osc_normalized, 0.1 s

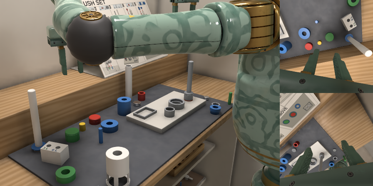R 561 -145 299, 0 0 -100, -28 -96 0, 68. L 456 431 230, 0 0 -100, 27 96 0, 34. Base. Camera -264 810 483, 70 -61 -38, -66 -75 1

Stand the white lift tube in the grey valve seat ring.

[0.000, 0.000, 0.000, 0.000, 0.000, 0.000, -0.24, 0.020, 0.145, 0.007, -0.001, -0.001, 0.110, 0.39, 0.000, 0.000, 0.000]
